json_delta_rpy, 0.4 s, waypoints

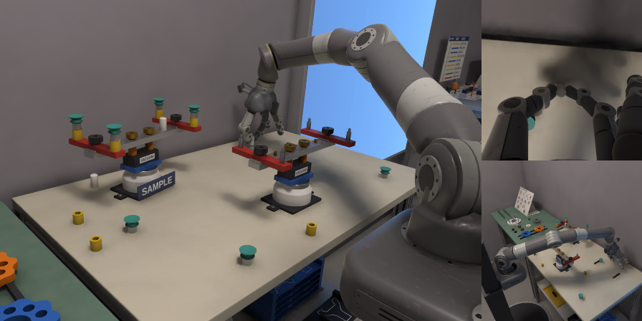R 792 -336 42, 25 -4 -97, 2 -100 5, 11, tips 0 -19 175, 30 114 166, 0 15 177, -30 116 164. Base. Camera -74 634 428, 64 -68 -34, -71 -70 6

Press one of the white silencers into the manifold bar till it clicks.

{"arm": {"position": {"x": -40.5, "y": 13.6, "z": 55.3}, "rotation": {"roll": -0.2, "pitch": -0.1, "yaw": 13.0}, "grip": 0.00, "thumb": {"thumb_x": 0.0, "thumb_y": 21.0, "thumb_z": -9.4}, "index": {"index_x": 0.0, "index_y": -7.5, "index_z": 5.0}, "middle": {"middle_x": 0.0, "middle_y": -32.4, "middle_z": -17.6}, "ring": {"ring_x": 0.0, "ring_y": -13.1, "ring_z": 8.6}}, "base": {"forward": -0.1, "left": 0.0, "turn_left": 0.0}}
